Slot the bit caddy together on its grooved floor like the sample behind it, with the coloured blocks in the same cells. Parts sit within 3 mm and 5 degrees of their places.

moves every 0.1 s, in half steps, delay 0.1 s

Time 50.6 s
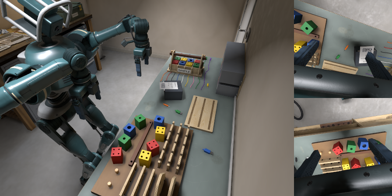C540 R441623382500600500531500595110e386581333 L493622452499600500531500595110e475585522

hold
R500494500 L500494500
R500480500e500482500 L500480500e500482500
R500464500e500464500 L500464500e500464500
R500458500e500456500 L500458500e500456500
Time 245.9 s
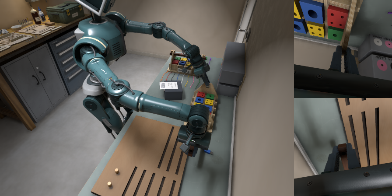C540 R540661351499600500408500539017e472605384 L586657462549585480539499592008e518600535

R510500526
R521500552
R534498581
R541500601
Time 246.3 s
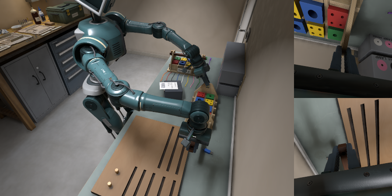C540 R543661358500600500408500539017e472605384 L586657462549585480539499592008e518600535

R544500606
R541500601
R539500595
R539500592
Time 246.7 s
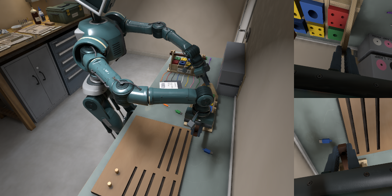C540 R551661378499600499408500540017e476606386 L586657463549585481539499592008e518600535

R537500593
R536500589
R526500563
R514500533
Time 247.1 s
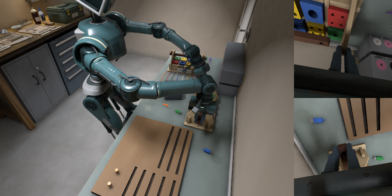C540 R558661395499600499408500539017e483607392 L586657463549585481539499592008e518600535

R505500514
hold
hold
hold
R504500510
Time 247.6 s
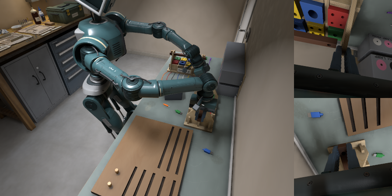C540 R559661397499600499408500540017e484607394 L586657463549585481539499592008e518600535

R506500516
R508500517
R506500516
R506500516
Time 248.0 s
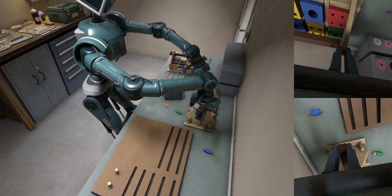C540 R560661399499600499408500539017e485607395 L586657463549585481539499592008e518600535

R506500516
hold
hold
R501500504
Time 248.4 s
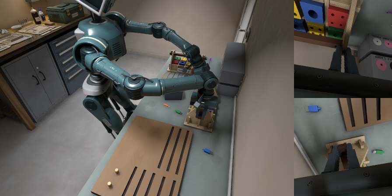C540 R561661401499600499408500539017e486607396 L586657463549585481539499592008e518600535

hold
R503500506
R508500520
R514500536
R515500540
R513500534
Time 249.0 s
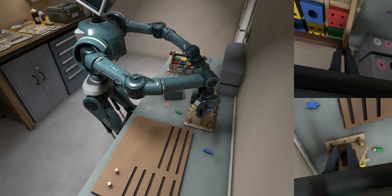C540 R562661404500600499408500539017e488607397 L586657463549585481539499592008e518600535

hold
R503500506
R500500500
hold
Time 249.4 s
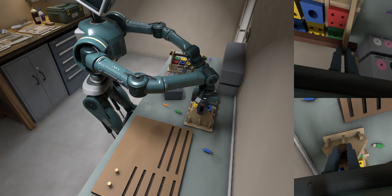C540 R564661408500600500408500539017e489607399 L586657463549585481539499592008e518600535

hold
hold
R500500500500500500513 L499500499500500500518
hold
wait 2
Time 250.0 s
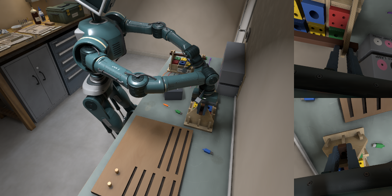C540 R564661408500600499408500539017e489607399 L586657462549585481539498592022e518600535

hold
hold
R500498500 L501498501
R500486500 L500488500
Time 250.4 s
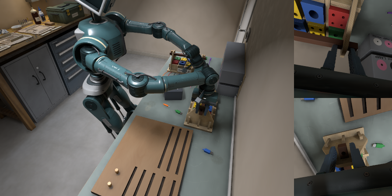C540 R564661408500600500408500539030e489607399 L586657463549585480539499592026e518600535

R499472499 L499476501
R492464494 L493466507
R481464488500500500497e482480478 L487464518500500503504
R456476473e458488454 L467468538501500507500
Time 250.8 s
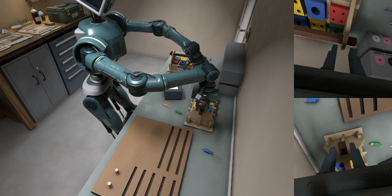C540 R563655407500600500408500539030e489605398 L585651464549585480539499592026e518597537

R430492456e436500437 L450476557505500512500
R414508446e416504430 L439484570507500513500
R410514441 L435490574505500514500
R409518443 L433494575505500514500
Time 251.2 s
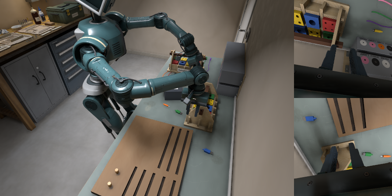C540 R547654398500600500408500539027e476604386 L574646476542589483539499592030e522591552

R410516444 L433494575505500514500
R409516443501498501500 L433496575506500516500
R409516443 L433494575506500516500
R410518441 L433494575506500516500
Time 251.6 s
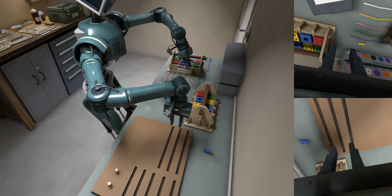C540 R527658386500600500408500539027e455604376 L560645493532594486539500592030e522587570

R412516443500500500500 L433494575506500516500
R409516443 L433494578505500514500
R409516443 L432494577505500514500
R409516443 L433494575506500516500e471486565
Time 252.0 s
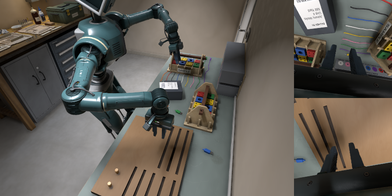C540 R510661375500600500408500539027e435602371 L548643507524597489539500592030e518585586

R409518443 L433494575506500516500e468488562
R409518440500498500500 L433494575508500514500
R410516441 L435492577508500514500
R409518443e433482516 L435492577506500516500
